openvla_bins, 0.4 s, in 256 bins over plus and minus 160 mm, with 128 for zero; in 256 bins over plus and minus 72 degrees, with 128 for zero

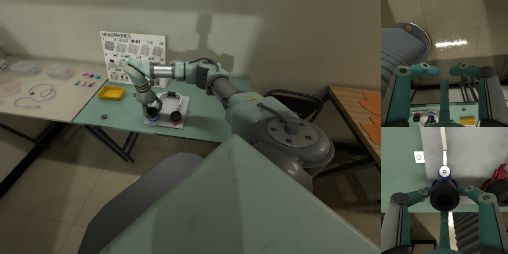R -211 -86 691, 0 57 82, 77 52 -36, 54, tips 0 -35 146, 31 18 147, -30 17 147. L -469 296 259, 0 57 82, -96 23 -16, 22, tips 0 19 133, 17 -10 132, -17 -9 133. Base. Head -41 55. Camera 582, 0 -57 -82

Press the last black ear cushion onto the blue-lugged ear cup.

128 132 134 128 128 128 70 128 128 128 128 128 128 128 128 128 128 128 128 128 128 128 40 128 128 128 128 128 128 128 128 128 128 128 128 128 128
